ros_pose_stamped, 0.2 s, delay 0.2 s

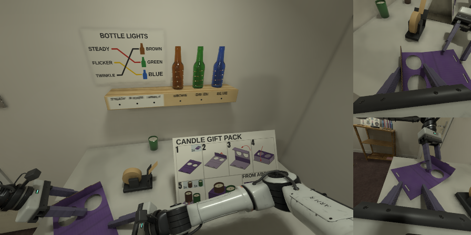R 414 103 818, 32 82 -48, 93 -36 2, 66. L 567 205 827, 11 -64 -76, -95 -29 11, 76. Base. Camera 154 -33 1361, 82 -32 -47, -36 -93 0
right_pose: {position: {x: 0.4141, y: 0.1031, z: 0.8180}, orientation: {x: -0.704, y: -0.491, z: -0.426, w: 0.284}}
right_gripper: {position: 0.0658}
left_pose: {position: {x: 0.5667, y: 0.2048, z: 0.8269}, orientation: {x: 0.764, y: -0.544, z: 0.246, w: 0.245}}
left_gripper: {position: 0.0759}
base: {forward: 0.0000, left: 0.0000, turn_left: 0.000}

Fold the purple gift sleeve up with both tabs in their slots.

right_pose: {position: {x: 0.4145, y: 0.1007, z: 0.8072}, orientation: {x: -0.715, y: -0.488, z: -0.413, w: 0.282}}
right_gripper: {position: 0.0655}
left_pose: {position: {x: 0.5424, y: 0.1988, z: 0.8650}, orientation: {x: 0.762, y: -0.549, z: 0.260, w: 0.224}}
base: {forward: -0.0001, left: 0.0000, turn_left: 0.000}
